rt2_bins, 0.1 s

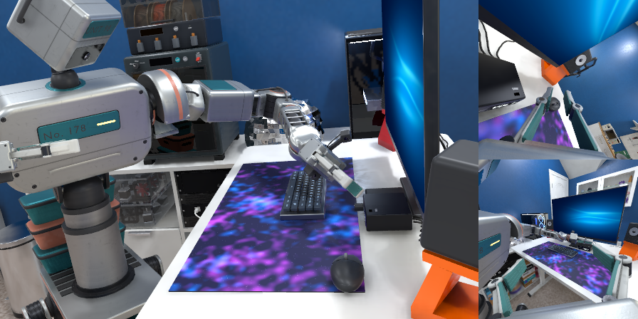R 406 -78 288, 7 100 -7, 98 -6 17, 144. L 719 414 119, 94 -33 -14, -12 -67 73, 28. Camera 1421 -294 504, -82 50 -29, 55 83 -12

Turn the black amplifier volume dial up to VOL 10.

0 128 128 128 128 128 128 0 127 130 127 135 136 138 206
